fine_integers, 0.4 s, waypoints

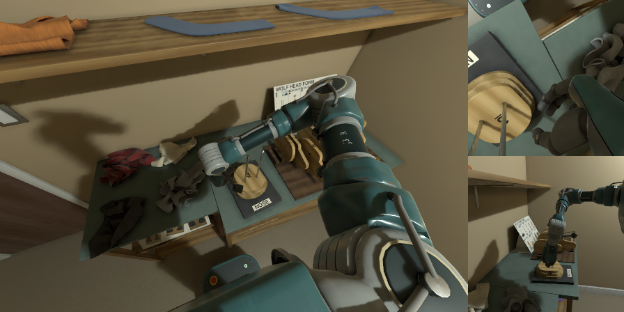R 430 -126 160, 39 -66 -64, -10 66 -75, 26, tips 15 27 124, 24 67 126, 6 67 125, -10 40 66, -22 39 59. Base. Head -20 53. Camera 123 -29 716, 56 -20 -80, -34 -94 0
42959,-12637,15968,-3686,25548,-11187,2572,1514,2663,12392,2409,6743,12558,615,6727,12522,-998,4029,6628,-2169,3945,5940,0,0,0,-3512,9303

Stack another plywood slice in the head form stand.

43285,-12790,28235,-2911,26852,-8738,2560,1525,2702,12393,2407,6751,12556,613,6736,12519,-1004,4029,6639,-2152,3968,5902,0,-14,0,-3496,9289
